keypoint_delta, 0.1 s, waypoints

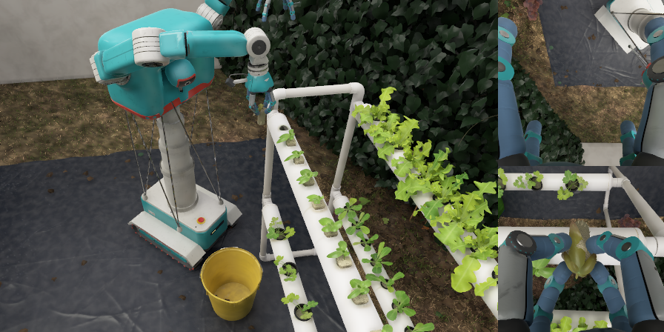R 46 638 984, 9 99 -3, 57 -3 82, 27, tips 0 -20 122, 15 0 122, 0 20 121, -21 0 122. L 101 467 1351, 1 100 0, -57 0 -82, 126, tips 0 73 123, 73 0 123, 0 -73 123, -73 0 123. Camera 1750, 1 67 74, 100 -1 0

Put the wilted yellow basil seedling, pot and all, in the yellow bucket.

R470509494513499514494499488t500503499i493500497m500495498r505500499 L501500500498499500499500500
